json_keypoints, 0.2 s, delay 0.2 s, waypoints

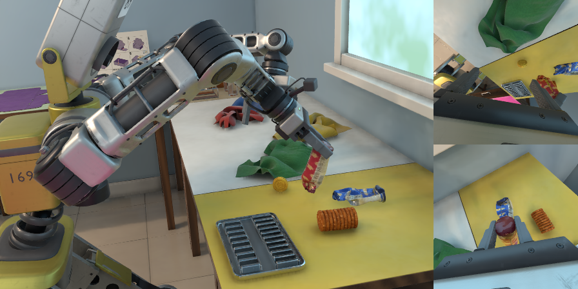R 566 -52 137, 66 -21 -72, -31 -95 0, 37. L 481 131 154, -29 -32 -90, 73 -68 0, 110. Base. Camera 194 -941 514, 13 93 -35, 98 -17 -7
{"right": {"points": [486.8, -26.5, 224.0, 574.3, -25.0, 137.1, 556.9, -79.1, 137.3]}, "left": {"points": [515.7, 169.0, 262.5, 528.8, 86.9, 154.3, 433.4, 175.2, 153.9]}, "base": [0.0, 0.0, 0.000]}

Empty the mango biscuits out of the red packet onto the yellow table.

{"right": {"points": [485.5, -26.1, 228.8, 574.8, -26.7, 144.3, 558.5, -77.5, 144.3]}, "left": {"points": [515.1, 168.7, 262.8, 528.3, 86.5, 154.6, 432.9, 174.8, 154.1]}}
